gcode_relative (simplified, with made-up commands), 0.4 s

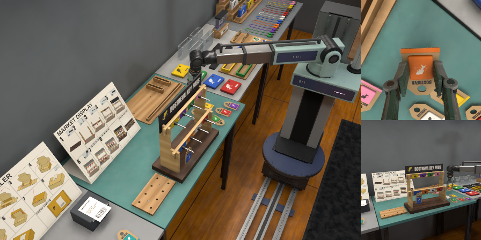R 414 -618 869, -11 -10 -99, -60 80 -1, 35. Base. Camera 1893 95 2148, -64 -35 -68, -48 88 0

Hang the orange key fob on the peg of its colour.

G91 G1 X13.4 Y34.2 Z24.3 A-2.8 B15.5 C17.0 S29.1
